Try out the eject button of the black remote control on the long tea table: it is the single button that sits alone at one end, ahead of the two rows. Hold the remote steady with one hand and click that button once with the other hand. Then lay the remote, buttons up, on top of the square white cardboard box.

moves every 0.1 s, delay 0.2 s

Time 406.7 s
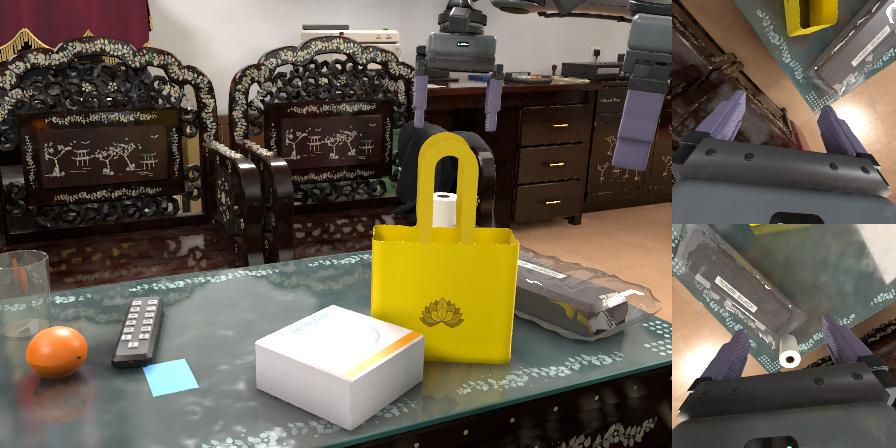C516 R544537501495599485400496503094e632490524 L574532419494599513539490591094e665491417

hold
R499500500
R497499500501497501500
R493499501502493504500
R487498501504490506500
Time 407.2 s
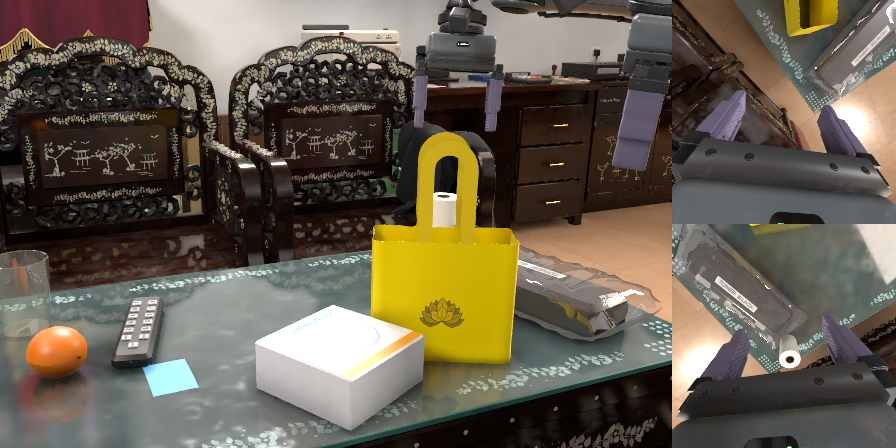C516 R543537501495599485400496502094e631490525 L574532419494599513539490591094e665491417

R482496501506486508500
R477495501507481510500
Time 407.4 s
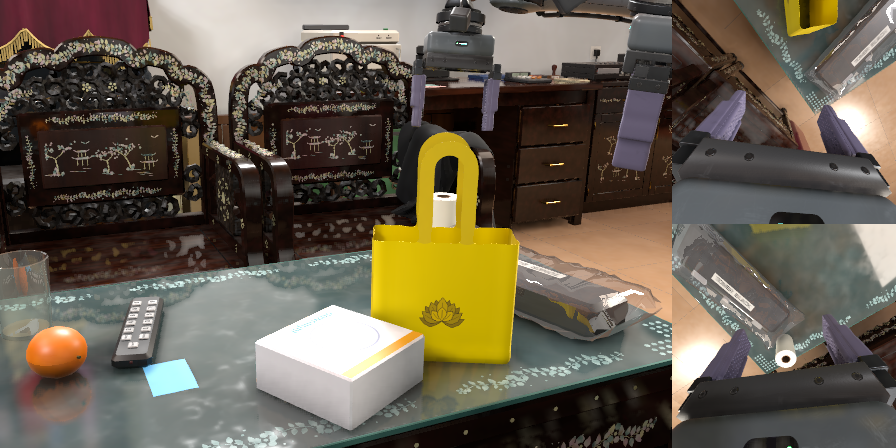C516 R541537501493599486400492496094e630490526 L574532419494599513539490591094e665491417

R473493501509476512500
R469491500511472514500e482500516
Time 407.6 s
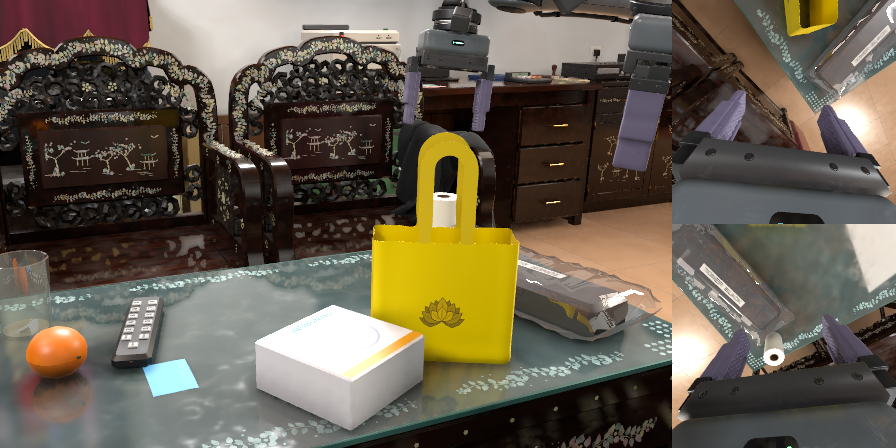C516 R537536501487599490402486483094e628491528 L574532419494599513539490591094e665491417

R465489499514469516500e480499517
R463487497516467517500e480498519
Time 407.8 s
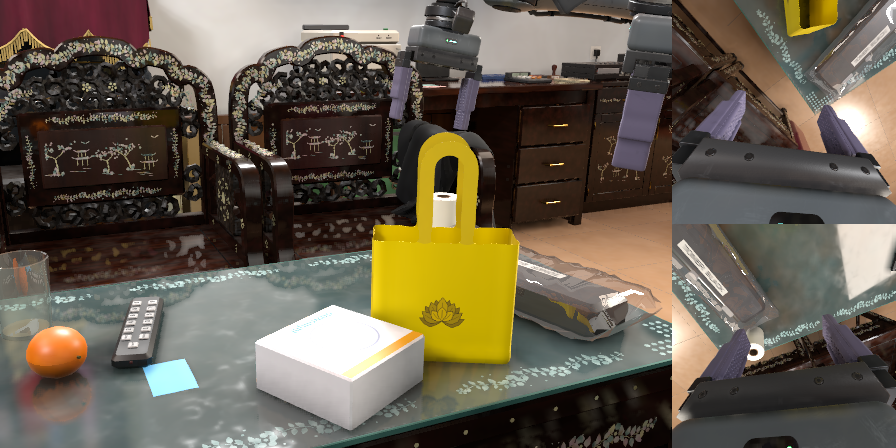C516 R531534501479598495410479463094e624491531 L574532419494599513539490591094e665491417

R462485495519464517500e479497520
R461482493522461517500e477496522
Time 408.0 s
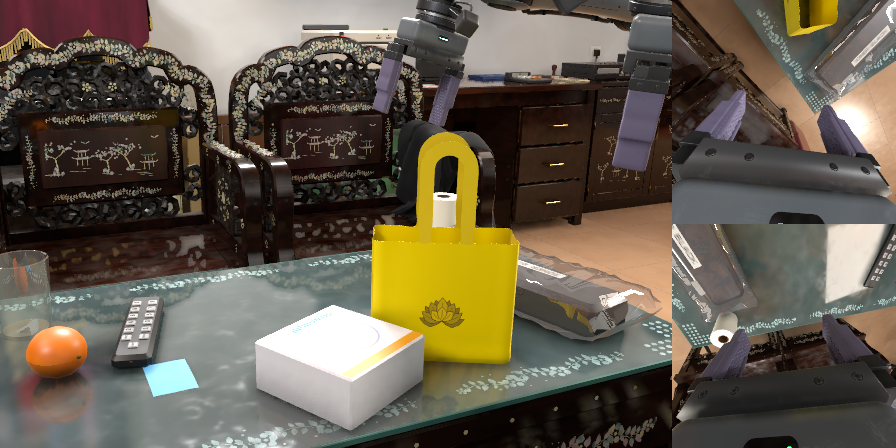C516 R522532501468595499425474439094e620490535 L574532419494599513539490591094e665491417

R460480491525459518500e476493523
R461480489528457518500e476492524
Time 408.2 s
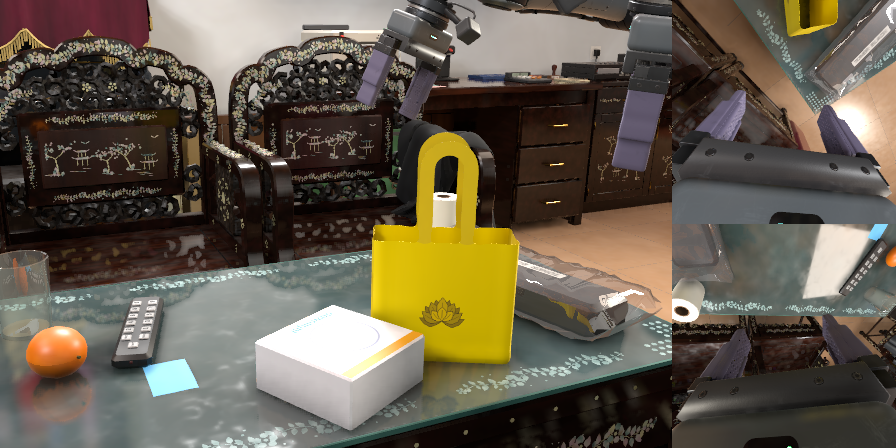C516 R514528500456590502449477417094e614489540 L574532419494599513539490591094e665491417

R464480487530457518500e476490524
R468480485533456519500e476488525
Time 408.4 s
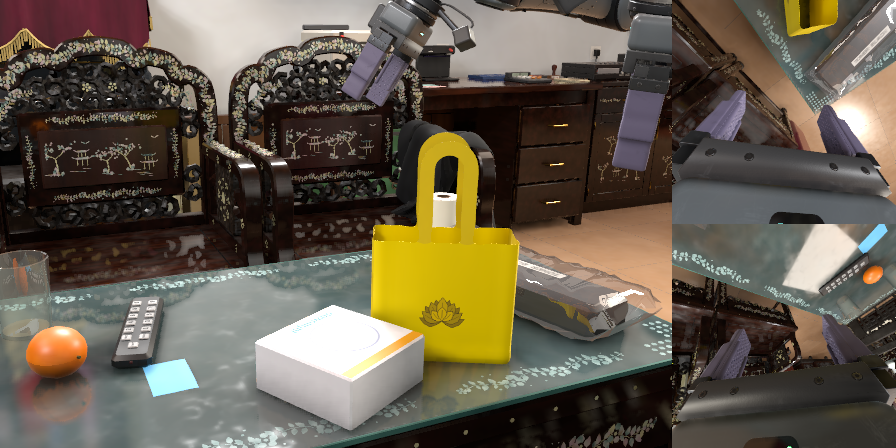C516 R503523497440580503489496401094e608488546 L574532419494599513539490591094e665491417

R472481484536456519500e476485526
R476484483538457519500e475483527
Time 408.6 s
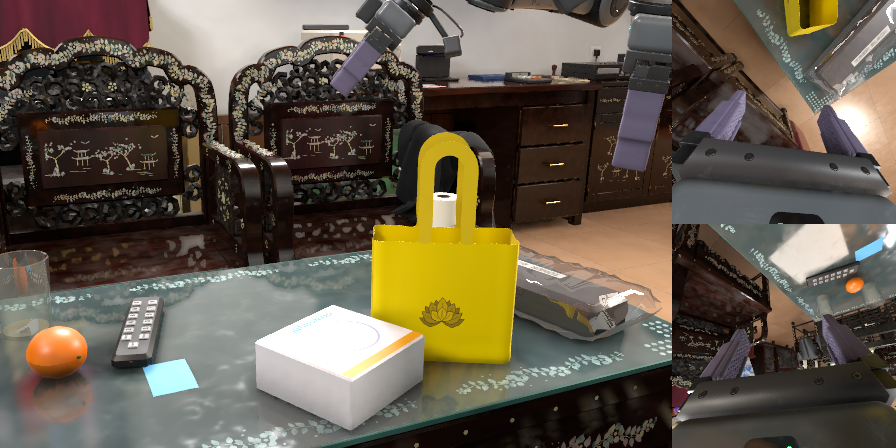C516 R497520494431572501513514402094e603485551 L574532419494599513539490591094e665491417

R480488484539458519500e476481527
R485492487540459519500e478479527
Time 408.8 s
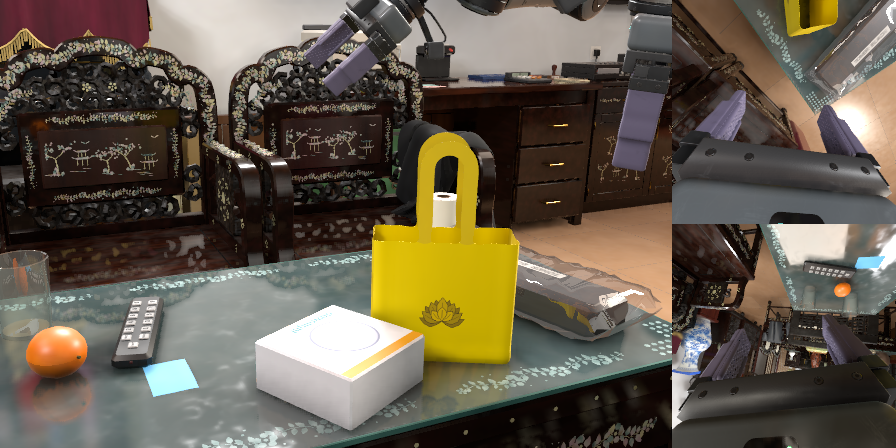C516 R491515491421562495540545420094e597481557 L574532419494599513539490591094e665490417

R490495490541460520500e479476527
R494499493541462520500e480475527
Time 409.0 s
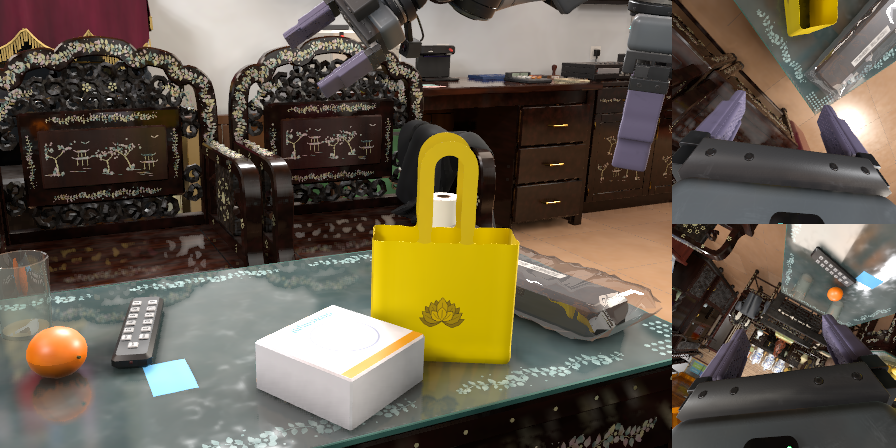C516 R487513487416552487552571453094e592476563 L574532419494599513539490591094e665491417

R498504498540464519500e482474526
R501508503539465518500e484472525
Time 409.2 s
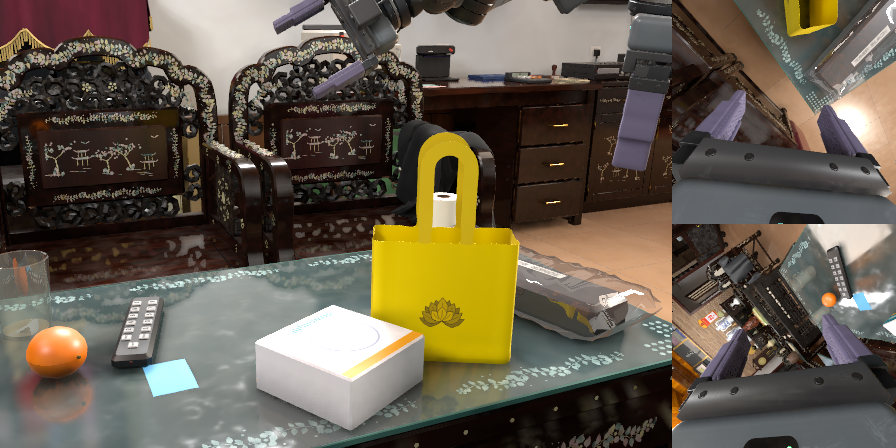C516 R485512485414545476547588494094e587471568 L574532419494599513539490591094e665491417

R503511509537467517500
R505512514535469517500
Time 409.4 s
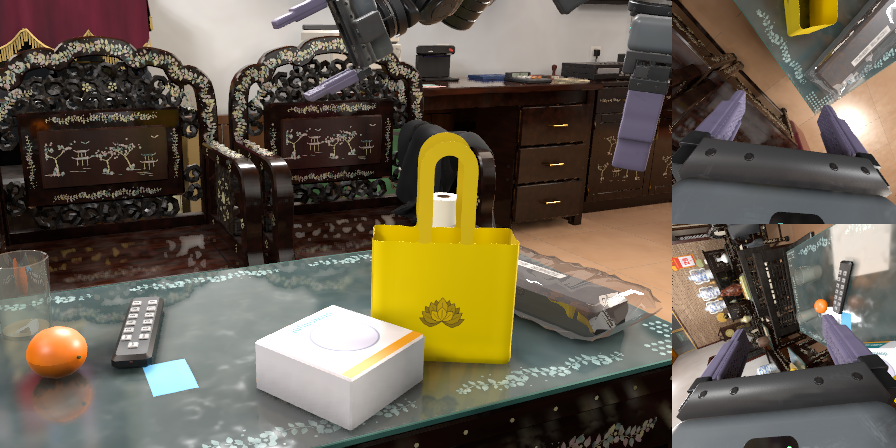C516 R485514485416541464525588541094e583465574 L574532419494599513539490591094e664491417

R507513519533471516500
R508514523530473515500
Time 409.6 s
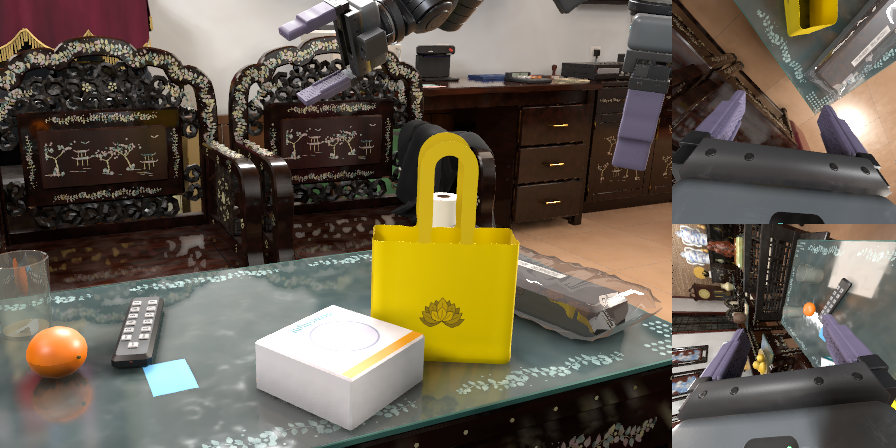C516 R486516487419541457507579561094e581459579 L574532419494599513539490591094e664491417

R508514525527475513500
R508512526525477512500
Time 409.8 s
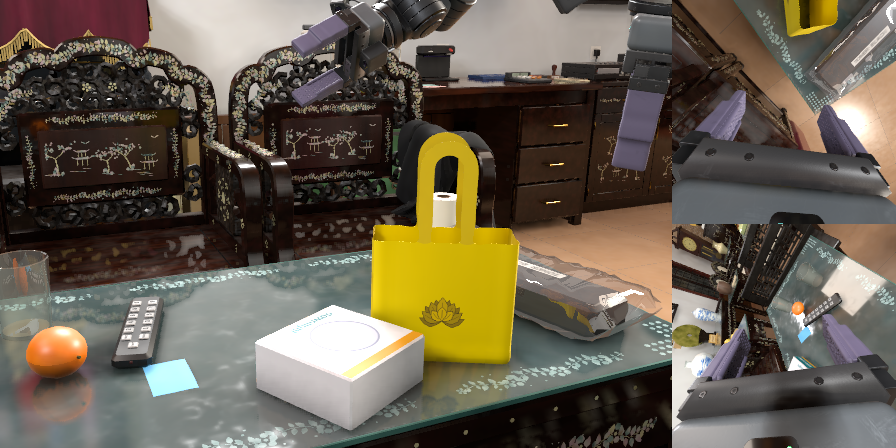C516 R488519492424542450483561578094e579453583 L574532419494599513539490591094e665491417

R508511527522479511500
R509510527519482509500
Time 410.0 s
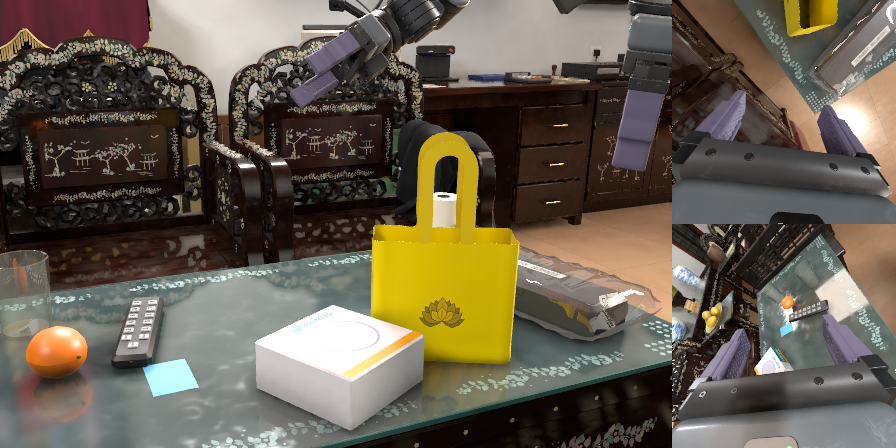C516 R490523499431546445458537583094e578448586 L574532419494599513539490591094e665491417

R508508525516485507500
R507506523513487506500e497482508
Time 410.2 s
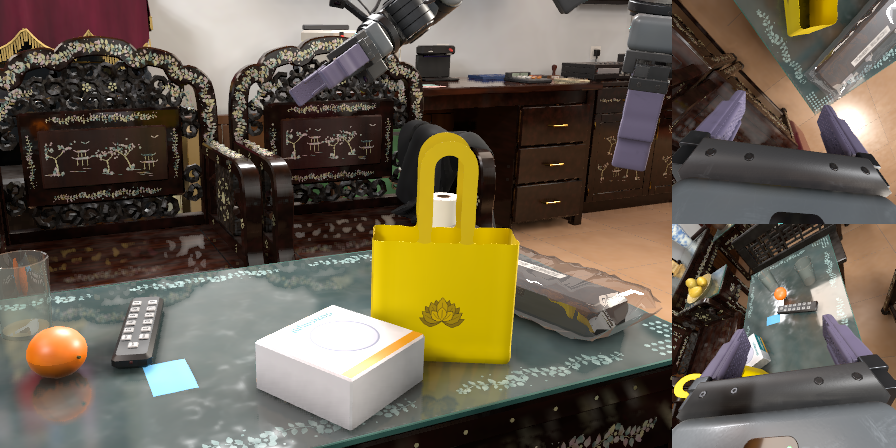C516 R491525504434549443447524581094e578443589 L574532419494599513539490591094e665491417

R506505519511489505500
R504503515508492504500
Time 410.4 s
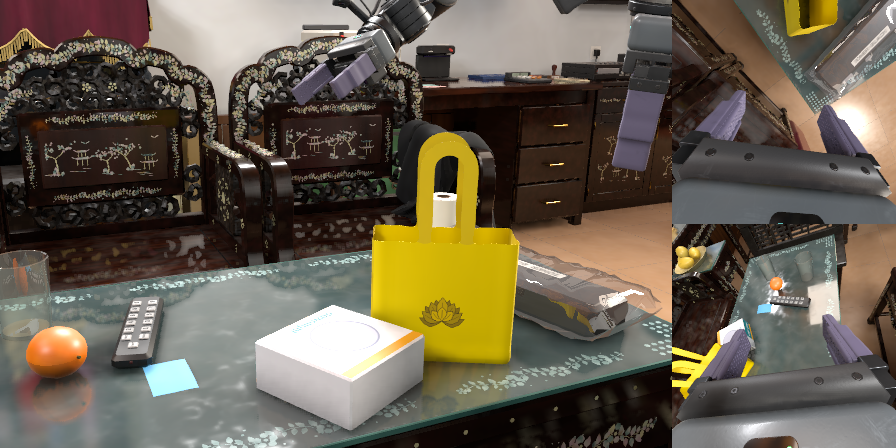C516 R493526509438552442438512577094e578439591 L574532419494599513539490591094e665491417

R503503510505494502500
R502502506503497501500
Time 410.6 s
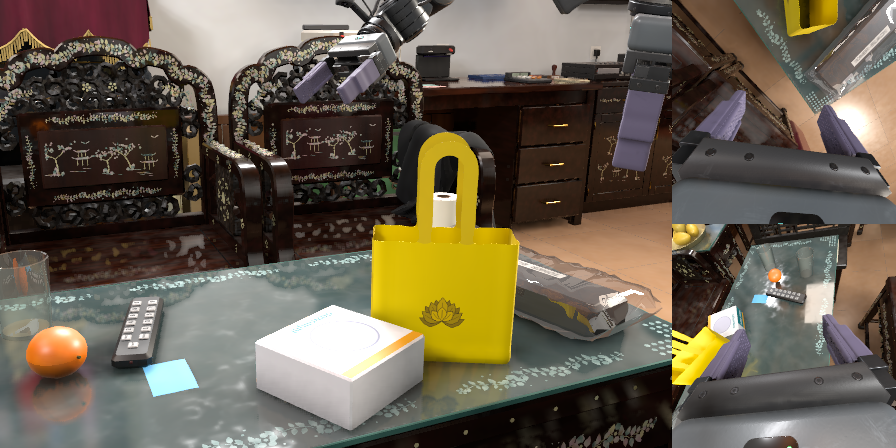C516 R494527514441555441431502572094e578437592 L574532419494599513539490591094e664491417

hold
hold
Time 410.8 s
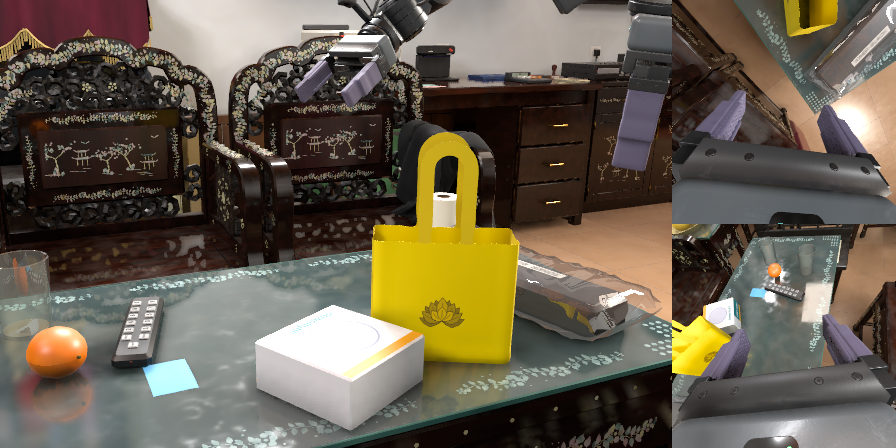C516 R495528515442556441429500570094e578436592 L574532419494599513539490591094e665491417

hold
B501498504
